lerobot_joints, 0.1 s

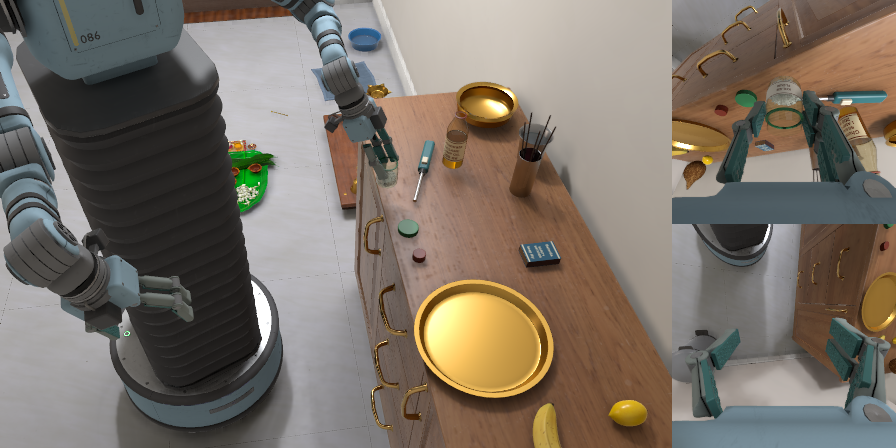R joints 66 2 42 23 -111 25, 539 -146 271, -6 35 -93, 33 89 31, 104. L joints -23 51 117 22 -74 67, 294 442 105, 32 30 -90, -67 75 1, 45. Torso joints 465. Camera 1110 -182 1022, -58 35 -74, 52 85 0
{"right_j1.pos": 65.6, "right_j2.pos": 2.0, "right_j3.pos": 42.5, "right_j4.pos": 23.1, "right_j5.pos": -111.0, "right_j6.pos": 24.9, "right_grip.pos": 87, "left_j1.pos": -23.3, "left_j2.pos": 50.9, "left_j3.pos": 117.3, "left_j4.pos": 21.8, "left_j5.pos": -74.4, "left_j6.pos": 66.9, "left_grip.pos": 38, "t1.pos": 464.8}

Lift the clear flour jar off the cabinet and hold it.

{"right_j1.pos": 61.8, "right_j2.pos": 3.6, "right_j3.pos": 42.3, "right_j4.pos": 36.1, "right_j5.pos": -107.0, "right_j6.pos": 36.5, "right_grip.pos": 83, "left_j1.pos": -14.5, "left_j2.pos": 42.4, "left_j3.pos": 119.5, "left_j4.pos": 20.8, "left_j5.pos": -81.5, "left_j6.pos": 52.5, "left_grip.pos": 34, "t1.pos": 464.7}
